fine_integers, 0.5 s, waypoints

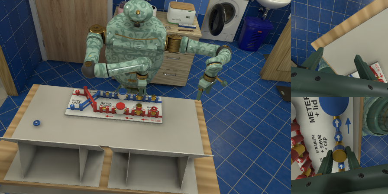R 363 58 93, -1 1 -100, -99 -14 1, 32. L 421 416 173, 0 1 -100, 71 -71 -1, 79. Base. Camera 1419 24 1045, -73 5 -68, -3 99 11
36295,5782,9267,-23760,20536,165,3221,42123,41580,17315,-28951,-12021,-40,7933,0,0,0

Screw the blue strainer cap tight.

36469,5780,9399,-22353,22089,158,2521,42191,41518,17268,-28950,-12021,-28,7934,-7,12,-1
